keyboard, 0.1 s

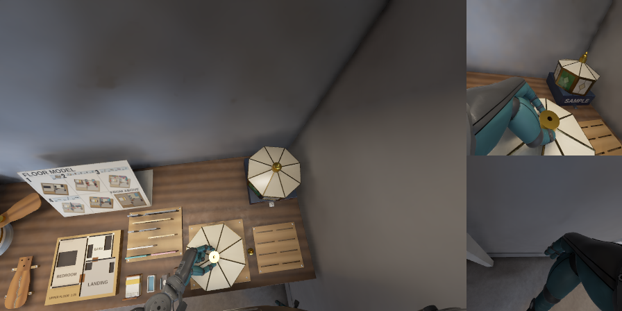R 258 1112 -344, -33 93 18, 84 38 -40, 96, tips 15 -12 123, 21 106 124, 4 106 125, -13 107 122. L -77 785 -91, 75 66 8, 13 -3 -99, 20, tips 15 -22 124, 15 -67 125, 6 -45 62, -11 -43 56. Base. Head -7 69. Camera 1739, 0 93 36, 100 0 0

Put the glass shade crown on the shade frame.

L> f3 x15
